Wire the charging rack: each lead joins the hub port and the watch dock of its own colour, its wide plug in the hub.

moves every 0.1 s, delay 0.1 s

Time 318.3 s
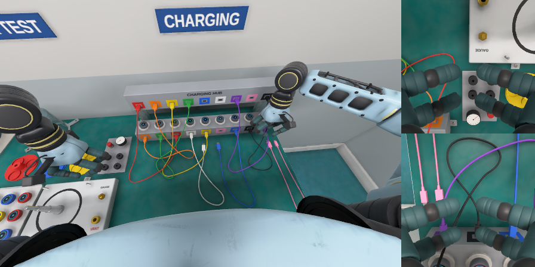C558 R566608316503597476401500489014t519485609i519515609m481515609r481485609e618548272 L418593279502598480400500491014t519515609i519485609m481485609r481515609e370545230 E494557

R536527469
R530530474499499500500
R520530483
R511527490
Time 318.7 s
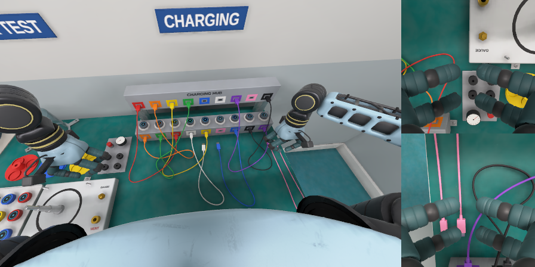C558 R578618306502597476401500489014t519485609i519515609m481515609r481485609e623548260 L418593280502598480400500491014t519515609i519485609m481485609r481515609e370545230 E494557

R504518496
hold
hold
hold
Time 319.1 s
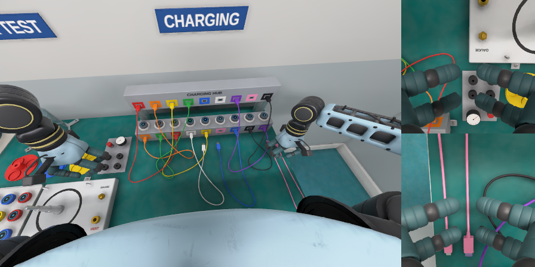C558 R579624304503597475401500488014t519485609i519515609m481515609r481485609e623549260 L418593280502598480400500491014t519515609i519485609m481485609r481515609e370545230 E494557

hold
R499506505t500501499i500498499m500498499r500502499
R499513511t500506496i500491494m500491494r500509494
R498518514500499499500t500501500i500497499m500497499r500503499
R498519514t500506497i500491494m500490494r500509494
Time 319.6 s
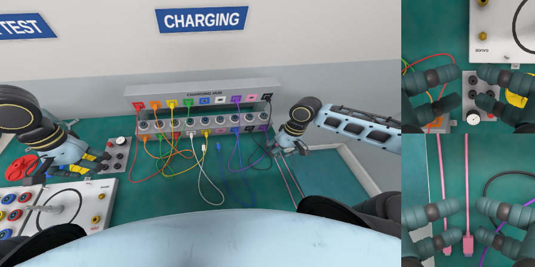C558 R579627307503597475401500488007t519488607i519511607m481511607r481489607e621550264 L418593280502598480400500491014t519515609i519485609m481485609r481515609e370545230 E494557

R498518510t500501502i500500503m500500503r500500503
R499516506t500504498i500494498m500494498r500506498
R500512504t500498502i500503503m500503503r500497503
R500507503t500499502i500503503m500503503r500498503
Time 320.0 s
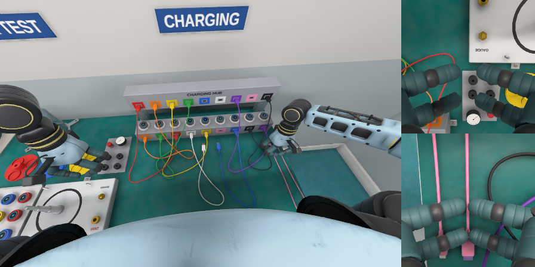C558 R579633310504597475401501487000t519491607i519507606m481507606r481493606e620552268 L418593279502598480400500491014t519515609i519485609m481485609r481515609e370545230 E494557

R500503502r500497503
Ri500502502
hold
Rt500505500i500495500m500496500r500505500
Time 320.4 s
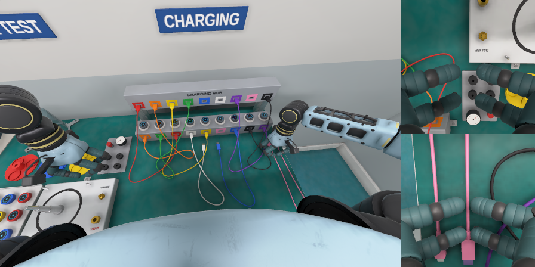C558 R579634311504597475401501487005t519489609i519510609m481510609r481490609e620553268 L418593280502598480400500491014t519515609i519485609m481485609r481515609e370545230 E494557

Rm500495500
Rt500505500i500495500r500505500
Rt500505500i500495500m500501500r500499500
Rt500505500i500495500
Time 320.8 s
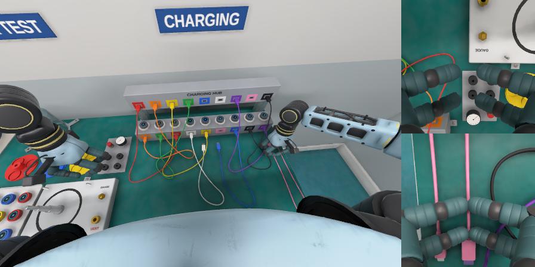C558 R579634311504597475401501487000t519494610i519507610m481508610r481493610e620552268 L418593280502598480400500491014t519515609i519485609m481485609r481515609e370545230 E494557

Rt500506499i500494499m500501499r500499499
Rt500503497i500496496m500496498r500504498
R500499499t500504496i500493494m500494497r500506497
Rr500506497
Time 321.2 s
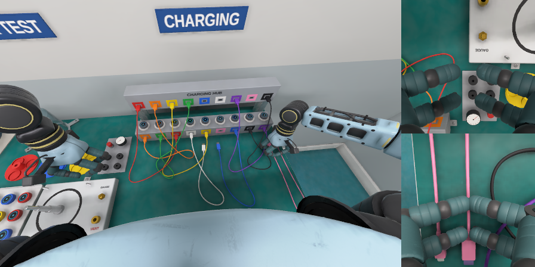C558 R579634311504597475401501487000t519495611i519507611m481508609r481493609e620553268 L418593280502598480400500491014t519515609i519485609m481485609r481515609e370545230 E494557

R500498499
Rm500496498
R500498500t500505496m500495497r500505497
R500497499i500492494
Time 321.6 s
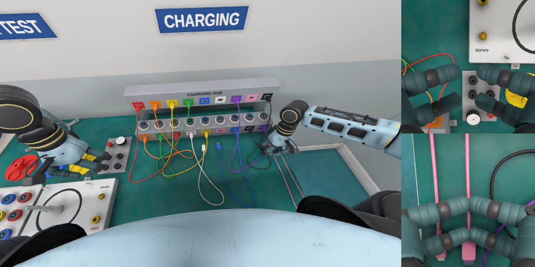C558 R579634311504597475401501487000t519495610i519506611m481506608r481494609e620552268 L418593280502598480400500491014t519515609i519485609m481485609r481515609e370545230 E494557

R500492498m500494496r500506496
R500486496t500506495i500491493r500507495
R501479494i500490493m500493495
R501474493i500490492m500492494r500508494
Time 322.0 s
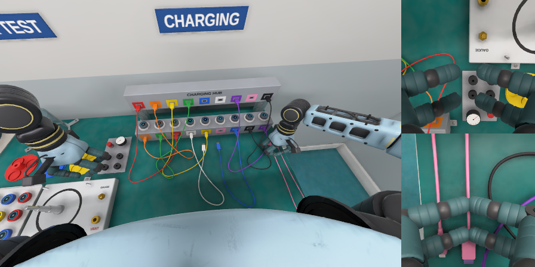C558 R579631311504597475401501487000t519495610i519506610m481506609r481495609e620551266 L418593280502598480400500491014t519515609i519485609m481485609r481515609e370545230 E494557

R501475493t500507495i500489492
R500479494t500507494i500489491m500491493r500509493
R501487496i500488491
R500494497t500508494i500488490m500490492r500510492
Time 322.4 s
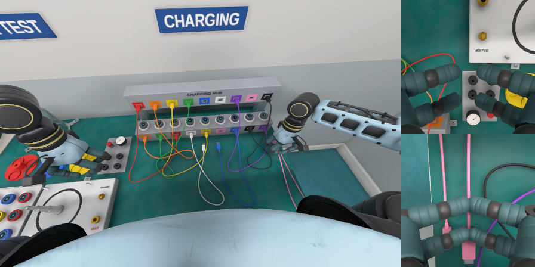C558 R579623309504597476401501487000t519496610i519506610m481506609r481495609e622549263 L418593280502598480400500491014t519515609i519485609m481485609r481515609e370545230 E494557

Rt500508494i500487490
Rt500508493i500487489m500489491r500511491
Ri500486489m500488491
Rt500509493i500486488m500488490r500512490
Rt500509492i500485487r500513489
Rm500487489
Rt500510492i500484486m500486488r500514488
Rt500510492
R500498499t500510491i500484485m500486487r500515487
R500489499t500511491i500483484m500485486r500515486
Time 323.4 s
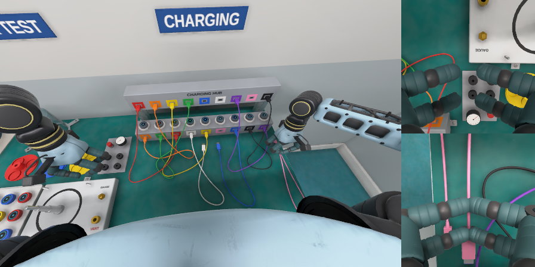C558 R579622308504597475401501487000t519496609i519506610m481506609r481495609e622549263 L418593280502598480400500491014t519515609i519485609m481485609r481515609e370545230 E494557

R500477499
R500465499t500511490i500482483m500484485r500516485
R500457500r500516485
R497453503t500512489i500482482m500483484r500517484
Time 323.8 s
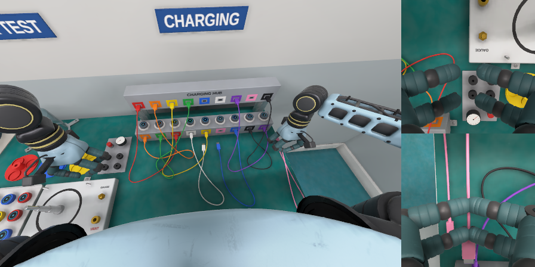C558 R579614308504597476401501487000t519496609i519505610m481506609r481495609e622548261 L418593280502598480400500491014t519515609i519485609m481485609r481515609e370545230 E494557

R493454507i500481481m500483483r500517483
R483464519499501500500m500482483e491494526 Le500501500
R472476531t500513489m500482482r500518482e483495542
R464486540499502500500t500513488i500480480m500482481r500518481e476495552
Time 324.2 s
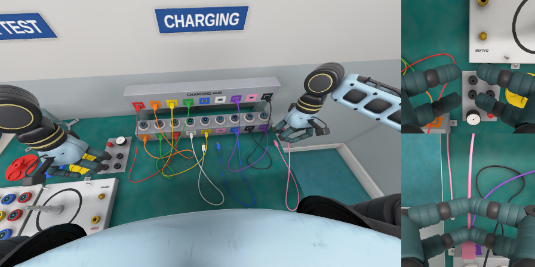C558 R575599313503597475401500488000t519496609i519505610m481506609r481495609e620546269 L418593280502598480400500491014t519515609i519485609m481485609r481515609e370545231 E494557

R460492543i500480479m500481481e471496553
R460496544500502499500i500479478m500481480r500519480
R463498543t500514487r500519479
R471501537
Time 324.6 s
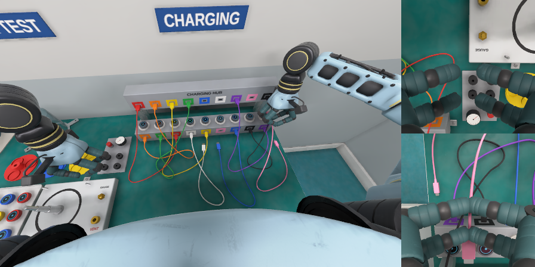C558 R562596328504596474401501490000t519496609i519505610m481506609r481495609e609544286 L418593279502598480400500491014t519515609i519485609m481485609r481515609e370545230 E494557

R480504530501501500500
R489504519
hold
hold
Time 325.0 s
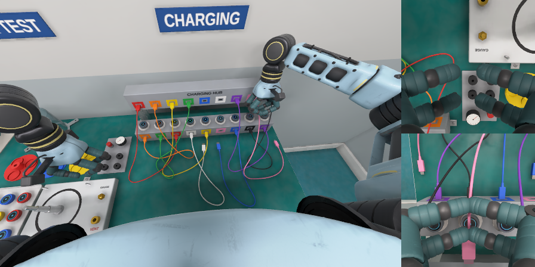C558 R556597338504596474400502491000t519496609i519505610m481506609r481495609e603545293 L418593279502598480400500491014t519515609i519485609m481485609r481515609e370545230 E494557

hold
hold
hold
hold
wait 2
